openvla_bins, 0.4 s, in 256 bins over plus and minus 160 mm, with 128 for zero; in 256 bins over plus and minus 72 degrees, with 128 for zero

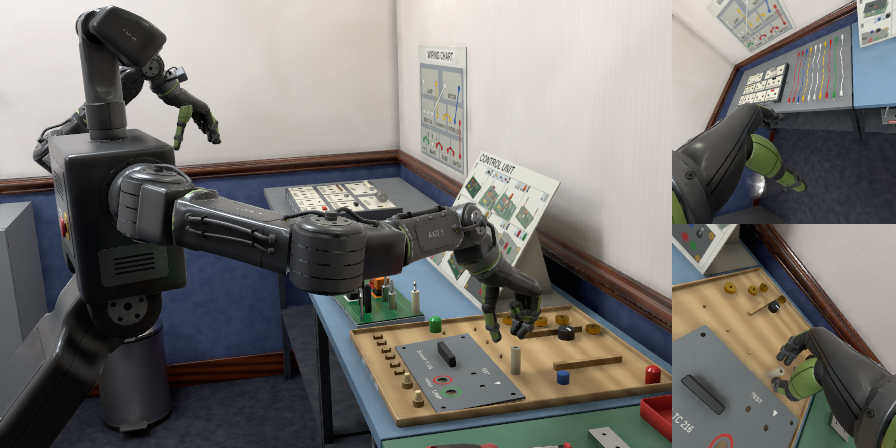R 284 178 1275, 4 97 23, 90 -13 41, 27, tips 15 26 124, 23 67 125, 6 68 125, -10 40 66, -21 39 60. L -338 -199 1877, 4 97 24, -70 20 -68, 96, tips 15 12 123, 21 -106 124, 4 -106 125, -13 -107 122, -28 -104 102. Base. Camera 579, -5 -97 -25

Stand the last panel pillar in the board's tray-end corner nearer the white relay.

137 143 126 128 128 128 72 128 128 128 128 128 128 128 128 128 128 128 128 128 128 128 128 128 128 128 128 128 255 128 128 128 128 128 128 128 128 128 128 128 128 128 128 128 128 128 128
